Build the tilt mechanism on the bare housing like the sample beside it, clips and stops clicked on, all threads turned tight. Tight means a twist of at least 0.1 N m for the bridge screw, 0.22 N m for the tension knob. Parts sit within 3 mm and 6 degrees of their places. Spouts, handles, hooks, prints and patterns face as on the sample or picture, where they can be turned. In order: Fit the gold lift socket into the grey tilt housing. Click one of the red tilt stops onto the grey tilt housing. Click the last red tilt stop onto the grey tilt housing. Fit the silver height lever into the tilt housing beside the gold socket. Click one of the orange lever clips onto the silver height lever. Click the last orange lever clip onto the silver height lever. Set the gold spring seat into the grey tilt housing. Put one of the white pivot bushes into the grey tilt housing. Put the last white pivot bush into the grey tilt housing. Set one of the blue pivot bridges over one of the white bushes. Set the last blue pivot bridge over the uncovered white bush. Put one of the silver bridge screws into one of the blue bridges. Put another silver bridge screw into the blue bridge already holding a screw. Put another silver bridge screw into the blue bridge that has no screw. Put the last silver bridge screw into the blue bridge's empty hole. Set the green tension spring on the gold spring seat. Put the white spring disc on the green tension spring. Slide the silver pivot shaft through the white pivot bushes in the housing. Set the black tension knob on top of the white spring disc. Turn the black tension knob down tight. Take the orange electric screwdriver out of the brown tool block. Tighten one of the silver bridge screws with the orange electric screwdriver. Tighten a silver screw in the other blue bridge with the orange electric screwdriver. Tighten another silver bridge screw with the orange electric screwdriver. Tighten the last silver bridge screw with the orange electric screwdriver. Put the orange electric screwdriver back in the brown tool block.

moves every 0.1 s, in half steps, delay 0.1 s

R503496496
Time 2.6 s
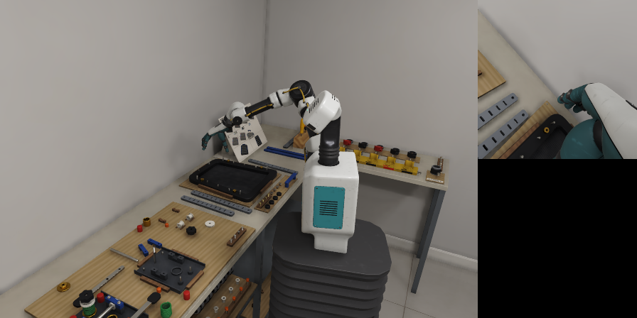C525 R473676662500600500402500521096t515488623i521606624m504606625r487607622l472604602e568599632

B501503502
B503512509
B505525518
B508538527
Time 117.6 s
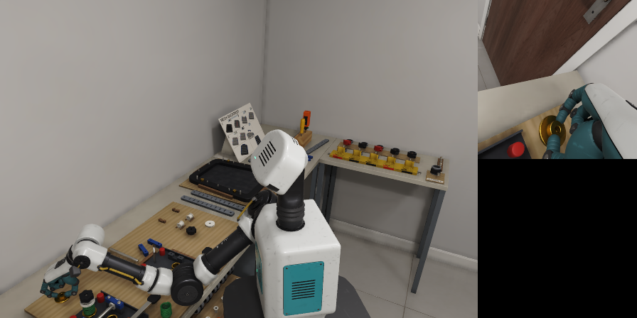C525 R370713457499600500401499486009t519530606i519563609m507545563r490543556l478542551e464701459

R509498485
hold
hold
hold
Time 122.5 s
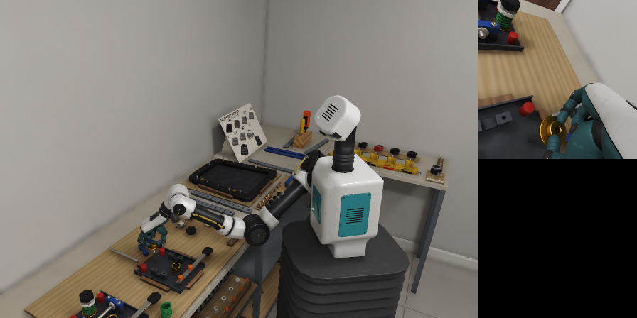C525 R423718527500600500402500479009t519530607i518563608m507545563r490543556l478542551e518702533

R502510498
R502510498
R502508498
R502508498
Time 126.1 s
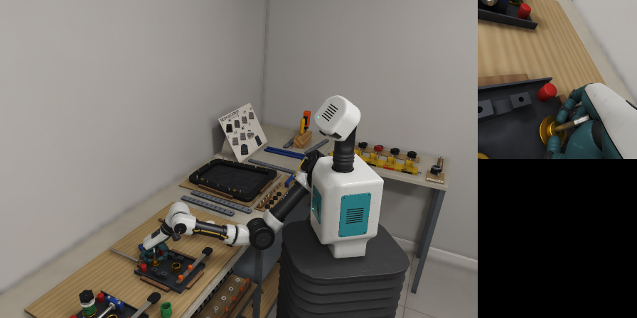C525 R423738527500600500402500479009t518530607i519563608m507545563r490543556l478542551e523708534

Rt499495501i500504500
Rt499495500i500505499
Rt500497500
hold
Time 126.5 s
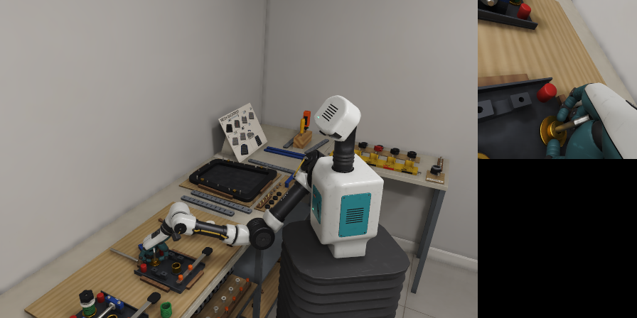C525 R423738527500600500402500479016t517525607i519567608m507545563r490543556l478542551e523708534

hold
R502490500
R502478500
R502456498m500500501r500499501l500500501
R502432498i499500500m500499505r500498504l500498504
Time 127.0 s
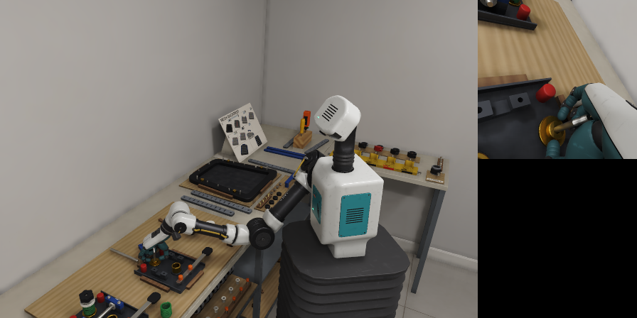C525 R423736527500600500402500479017t517524607i519569608m507545563r490543556l478542551e523707534

R500426498m500500506l500499503
R500438498t500501499m500500506r500499506l501499504
R502462498m500500506
Rl501498504
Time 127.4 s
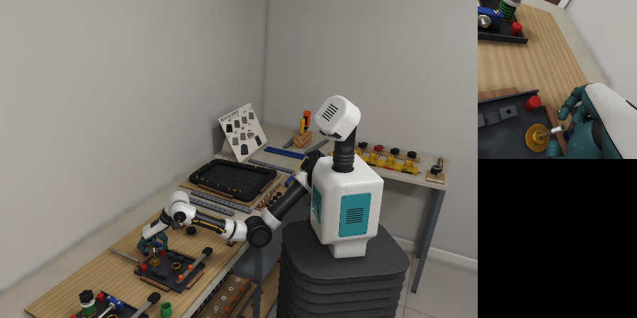C525 R423725527500600500402500479017t517524607i518569608m507544569r490541560l478541554e520705533

R502492498m500499503r500500502
Rr500500502l501499503
Rr500500502
Ri499500500l500500501
Rt501498504i499504505
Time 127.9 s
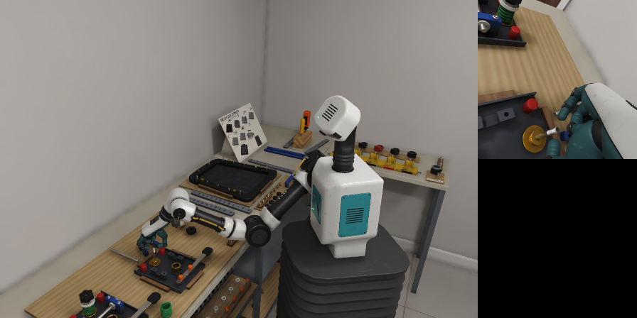C525 R423723527500600500402500479016t517525606i518569608m507543574r490541565l479539559e519704533

Rt501488514i497515515
Rt500474518i498528516r500500501
Rt498467512i499531509
hold
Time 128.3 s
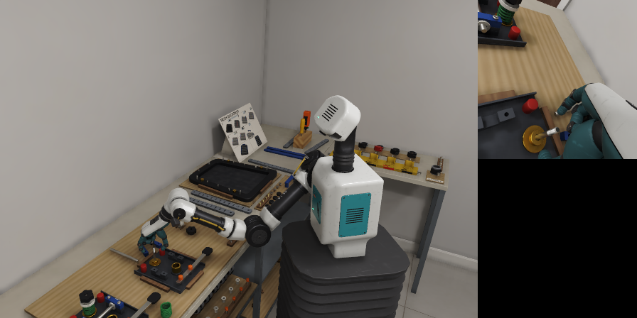C525 R423723527500600500402500479045t518507623i514592625m507543574r490541566l478539559e519704533

Rt498488499i501509499
Rt499495499
hold
hold
R505490505500496500500t500510501i500483502
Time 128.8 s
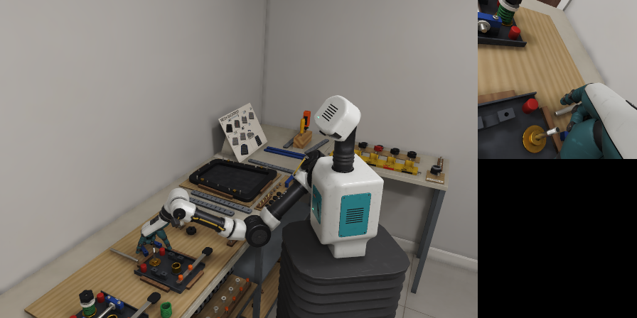C525 R423723527500600500402500479072t515488623i515606624m507543574r490541566l478539559e519704533

R507482516500492500500t500516502
R513480537500484502500t500515501i500485501
R520486557500478500500t500511500i500489500
R523494572500476500500t500510500i500489500
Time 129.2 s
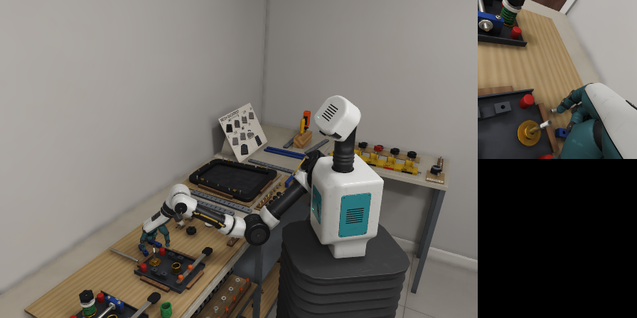C525 R424721530500600500403500474049t515502625i515589626m507543574r490541566l478539559e519704536

R524498576500478500500t500512500i500489500
R524500574500478500500t500511500i500496500
R525504572500478500500t500498500
R525504572500476500500t500503499i500493499r500500499
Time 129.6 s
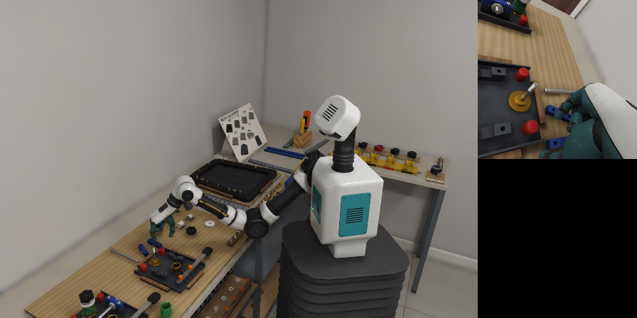C525 R428721546500600500409500458029t515516625i515577626m507543574r490541566l478539559e520708551

R526504574500476500500t500503500i500497500r500499500
R526502576500474500500t500504500
R524504576500474500500t500505500i500496500
R524504574500476500500t500501500i500501500
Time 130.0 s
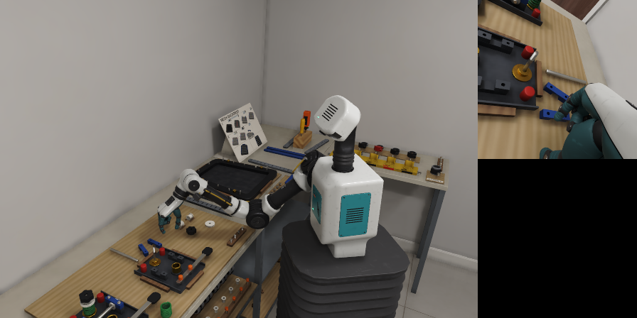C525 R433722561500600501418500443026t515518625i515574626m507543574r490540566l478539559e522709569

R524504574500476500500
R524504574498476500500
R524504574498476500500
R524504574500476500500
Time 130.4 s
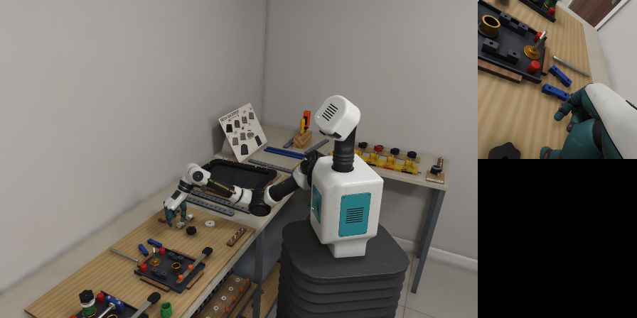C525 R437724576500600500428500431025t515519625i515575626m507543574r490540566l478539559e526705586

R524504574500476500500
R524504574500478500500
R524506574500480500500
R524508574500480500500
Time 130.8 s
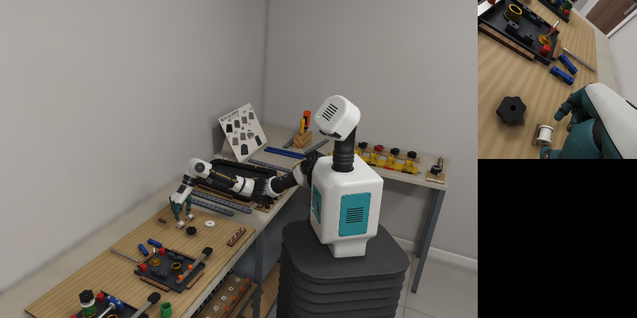C525 R442725590500600500440500420025t515519625i515575626m507543574r490540566l478539559e530699599

R522510567500478500500
R517510548500480500500
R511510529500484500500
R508506512
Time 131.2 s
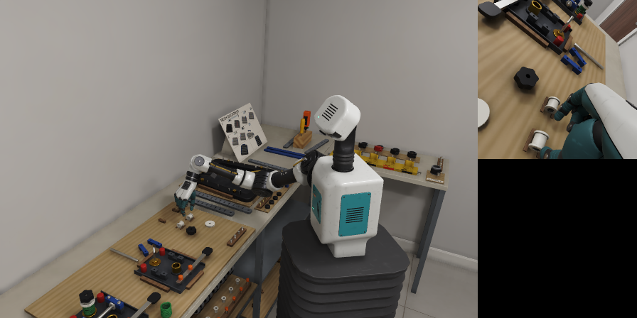C525 R445728602499600499451499413025t515519625i515575626m507543574r490540566l478539559e531694606

hold
hold
hold
R505508497t500505500i500495500
R507520497
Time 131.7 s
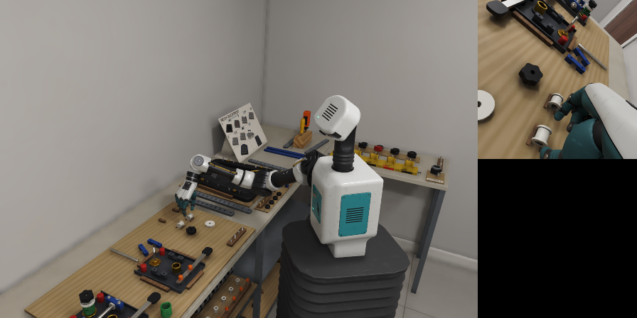C525 R446729603500600499453499412025t515519625i515575626m507543574r490540566l478539559e530693606

R509530498t500505500i500495500
R507528497t500505500i500495500
R505518497i500495500
Rt500505500i500494500
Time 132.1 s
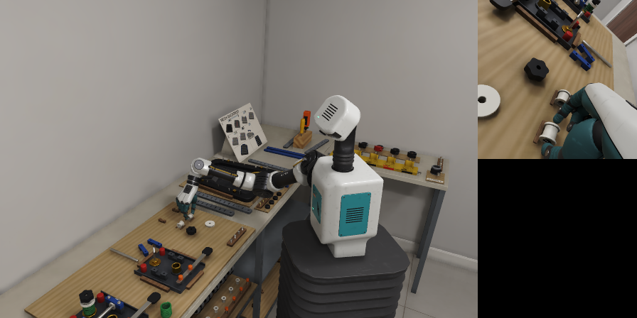C525 R446733603500600500453500412018t516524625i515570626m507543574r490540566l478539559e531695606

Rt500505500i500494500
Rt499505500i500494500
Rt499505500i500494500
Rt499505500
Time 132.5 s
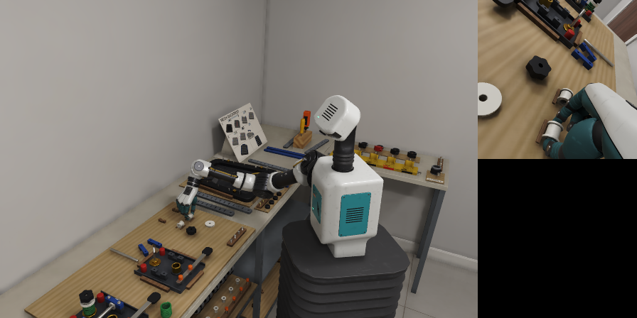C525 R446735603500600500453499412008t515530625i516562626m507543574r490540566l478539559e532695606

Rt501505498i501494498
R502494498t501510496i502489496m500500498r500500498l501501498
R503486496t502515495i503485494m500500497r500500497
R502474490i502487495m500500497l501501497
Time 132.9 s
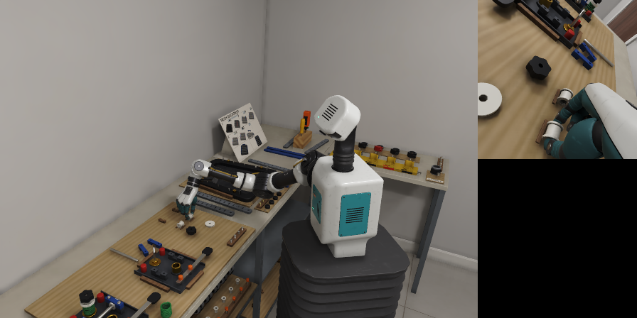C525 R446735603500600500453499412005t515531624i516559625m507543573r490540566l478539559e532695606

R500464467m500500497r500500497
R500460439m500500497r500500497l501500498
R497466410m500500497l500500498
R498474394m500500497r500500497l500500498
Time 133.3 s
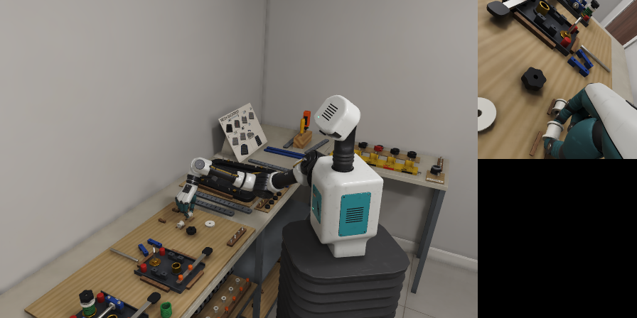C525 R446731600500600500453499412004t515532624i516558625m507543570r490540562l479540556e532696605

R496484385
R496488385m500500497r500501497l500501498
R496488385
R496488385
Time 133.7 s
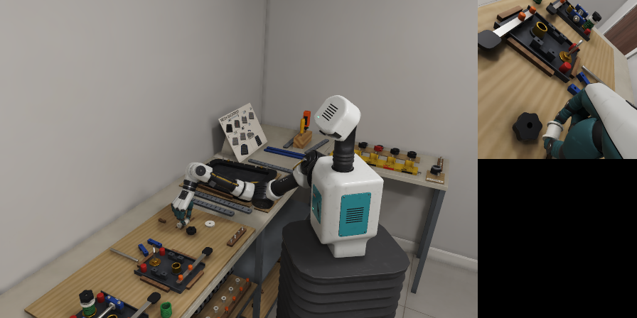C525 R445727577500600500453500412004t515532624i516558625m507543566r490540559l479540553e529703594

R496488383m500501498r500501498l500501498
R496488385500498500500
R496490383
R496492385r500502499
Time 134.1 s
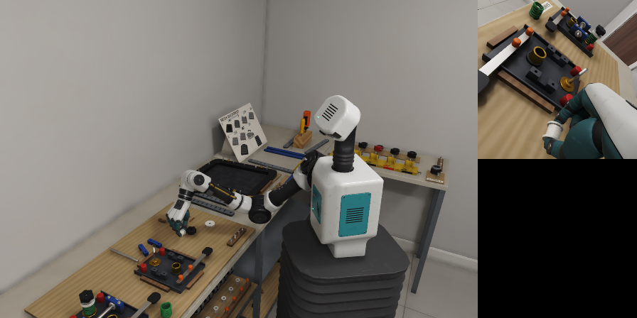C525 R444725555500600500453499412005t515532624i516558625m507544564r490541556l478542551e525709575

R496496393
R499504410
R500512439502500500500
R501516465
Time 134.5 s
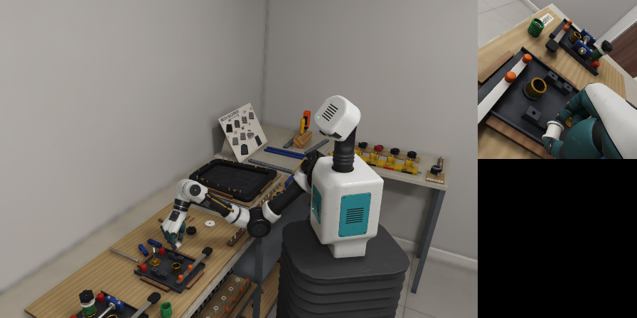C525 R443725535500600500454500411005t515532624i516558625m507545563r490543556l478542551e523710555

R501510486
hold
hold
hold
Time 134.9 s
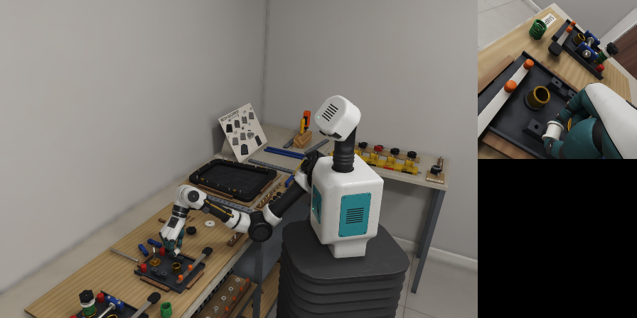C525 R443728530500600500454500411005t515532624i516558625m507545563r490543556l478542551e523711550

R503498496
R501502496
R500506498
R500508498
R502506498
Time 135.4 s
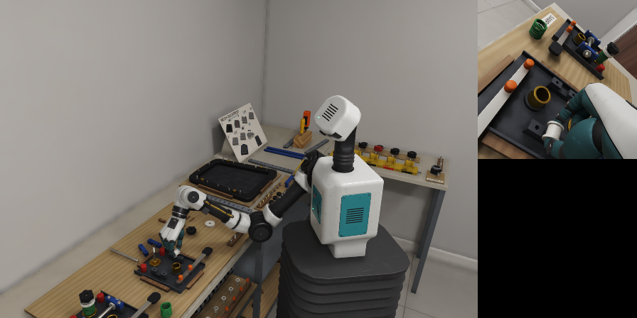C525 R442729530500600500454500411005t515532624i516558625m507545563r490543556l478542551e523711550

R502506498
R502506498
R502506498
R502504498t503515495i502489496
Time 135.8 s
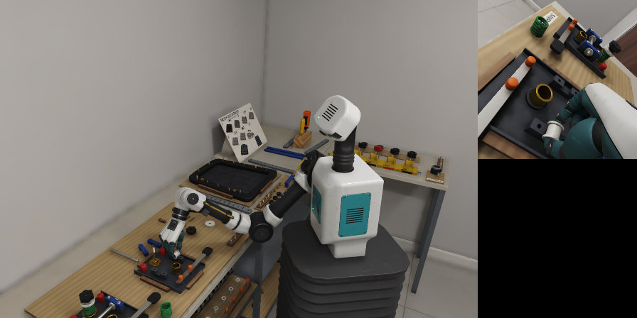C525 R442730530500600500454500411005t515532624i516558625m507545563r490543556l478542551e524711550

hold
hold
hold
Rt501507498i501494498
Rt500499500i500499500
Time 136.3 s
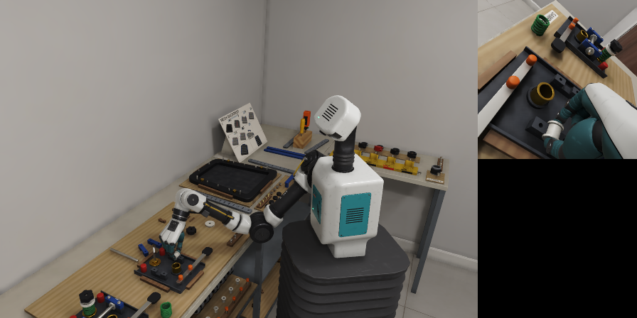C525 R442731530500600500454500411004t516533624i516559625m507545563r490543556l478542551e524712550

Rt500498500i500502500
Rt500496500i499504500
Rt500490500i499512500m500500502r500499502l500499501
Rt500486500i499517500m500499505r500497503l501497503
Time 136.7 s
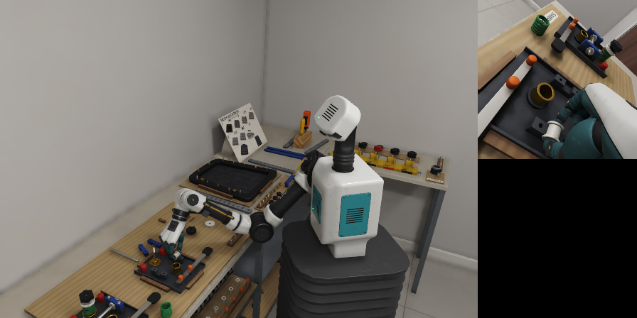C525 R442731530500600500454500411007t515530624i516560625m507545563r490543556l478542551e524712550

Rt500491500i500513500m500499504r500498506l501498505
Rt500497500i500505500m499499507r500499504
Rm499500506l500500502
Rr500500502l500501503
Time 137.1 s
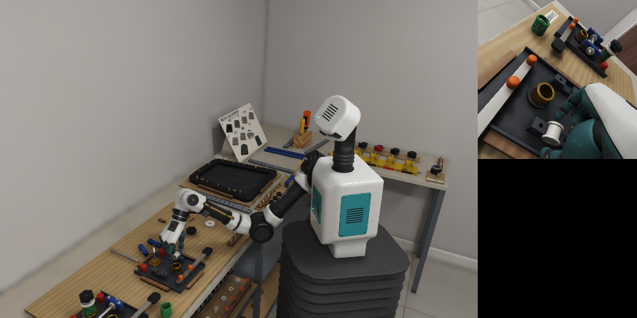C525 R442731530500600500454500411027t515518624i515576625m507543569r490541561l479539555e524712550

R502490498m500500503
R502478500r500500502l500500503
R501454506m500500501r500500502
R501430518
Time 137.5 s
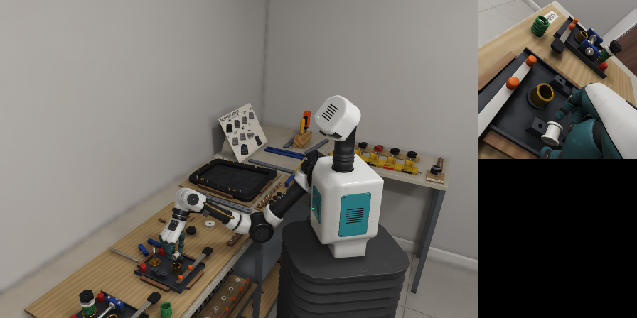C525 R443730530500600500454500411025t515519624i515575625m506543574r490541563l478540558e524711550

R498422542r500500502
R496434575l501500501
R493462602
R492490617
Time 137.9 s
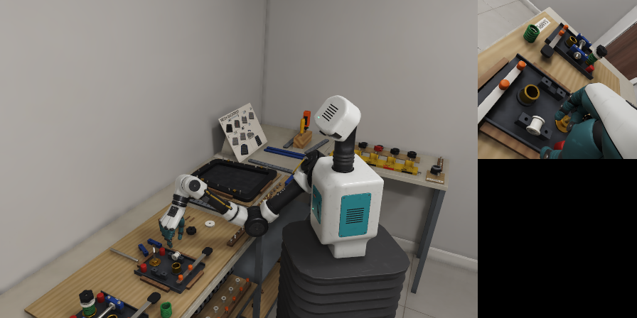C525 R442718538500600500454500411025t515519624i515575625m506543574r490540565l478539559e519708558

R491508619
R492516615
R492516617
R492518617
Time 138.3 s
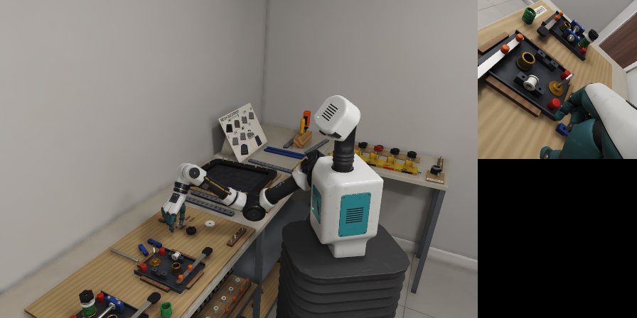C525 R440718561500600500454500411025t515519624i515575625m506543574r490540566l479539560e520703578

R493524613
R493534599
R496536573
R498532542
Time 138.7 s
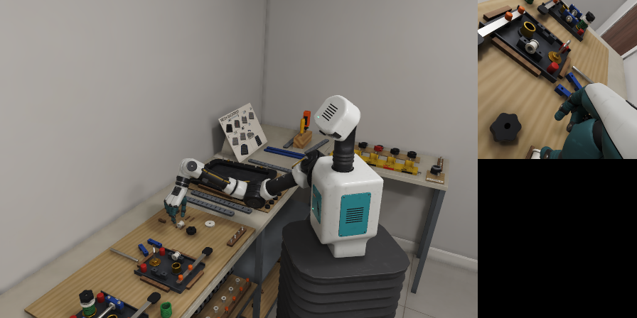C525 R438724582500600500454500411025t515519624i515575625m506543574r490540566l479539560e521697592

R501522515
R502510502
hold
hold
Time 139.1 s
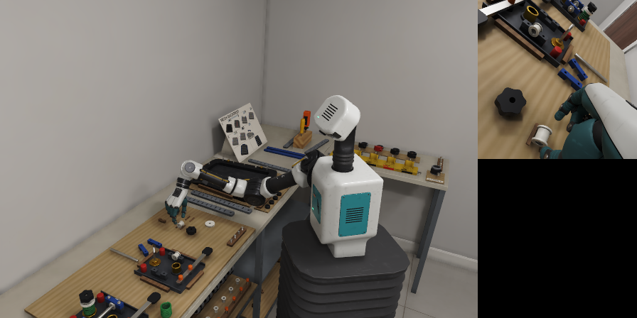C525 R437729588500600500454500411025t515519624i515575625m506543574r490540566l479539560e522696593

hold
R507506497500502500500t500505500i500496500
R509518496
R509528498
R505526497t500504500i500497500
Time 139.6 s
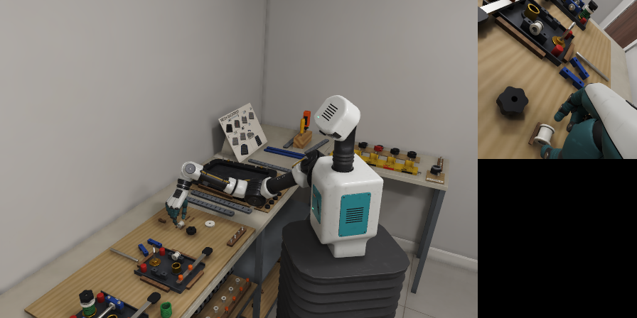C525 R438731588500600500453500412021t516522624i515573625m506543574r490540566l479539560e523697593

R504518499i500497500
Rt500503500i500497500
Rt499504500i499497500
Ri499497500
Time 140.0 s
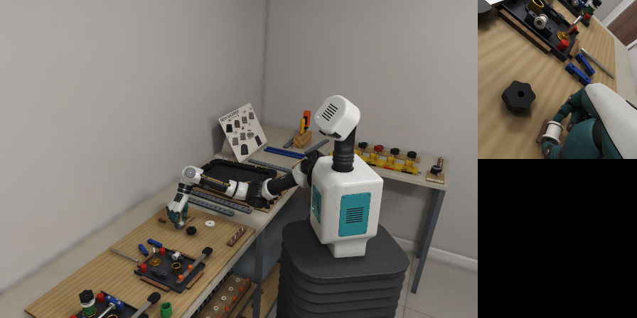C525 R438735588500600500453500412016t516526624i515570625m506543574r490540566l479539560e523699593

Rt500504500i500497500
Rt500504500i500496500
Rt500504500i500496500
Rt500504500i500496500
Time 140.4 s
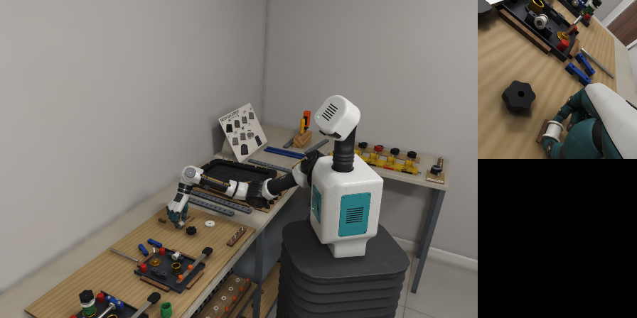C525 R438735588500600500453500412010t515530624i515567625m506543574r490540566l479539560e523699593

Rt500504500i500496500
R503494496t500504500i501496500
R503484494t500503499i500497499
R504472491t500508497i501492497m500500498r500500498l500500498
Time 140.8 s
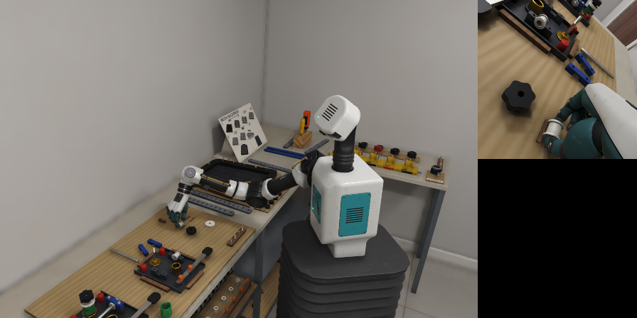C525 R438735588500600500453500412005t515533625i515564626m506543574r490540566l479539560e523699593

R505454473t501513495i502487495m500500497r500500497
R509440451500498500500m500500497l501500497
R515434434t502513496i502489497m500500497r500500497
R515438434m500500497r500500497l501500497
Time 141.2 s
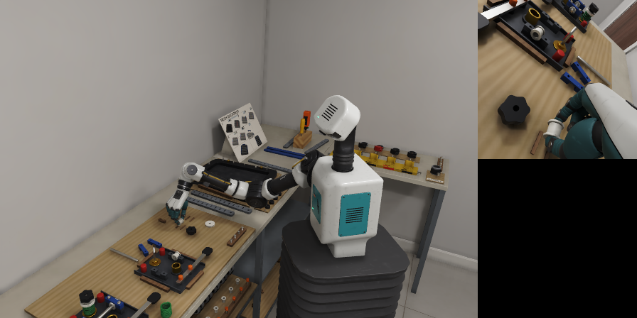C525 R439728583500600500453500412003t515535624i516561624m506543572r491540563l479539558e523699592

R513456445500498500500m500500497
R507474463m500500497r499500497l500500498
R506490481m500500497l500500498
Rm500500497r500501497l500500498
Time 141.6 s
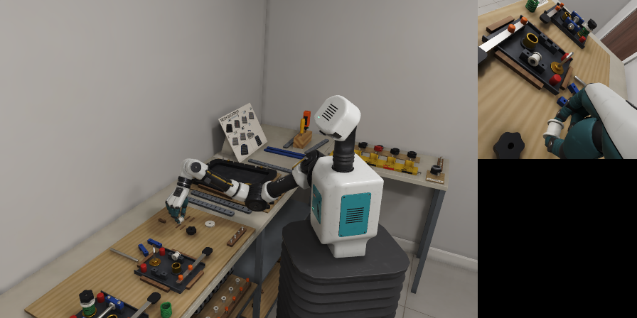C525 R441719573500600500454500411003t515535624i516561624m506544568r491540560l479539555e523701589

hold
Rm500500497r500501498l500501498
hold
B501503500
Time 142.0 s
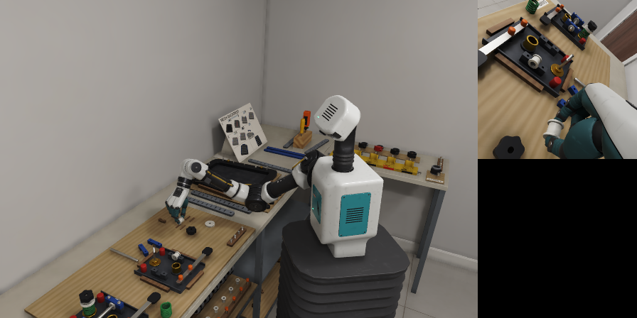C525 R441719572500600500454500411003t515535624i516561624m506544565r491541557l479540553e523701588

Rm500501499r499501499l500501499 B503511499
B507523499
B511535499
B514546498
